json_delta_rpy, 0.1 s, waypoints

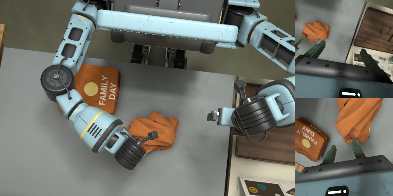R 542 -74 943, -19 -10 -98, 66 73 -20, 50. L 446 228 1136, 0 0 -100, 0 100 0, 110. Base. Camera 509 -16 2002, -11 -1 -99, -12 99 0

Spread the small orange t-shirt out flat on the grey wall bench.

{"right": {"position": {"x": 2.1, "y": 2.0, "z": -6.0}, "rotation": {"roll": -2.2, "pitch": 2.1, "yaw": -6.8}, "grip": 0.44}, "left": {"position": {"x": 0.1, "y": -0.1, "z": 0.0}}, "base": {"forward": 0.4, "left": 0.2, "turn_left": 0.0}}
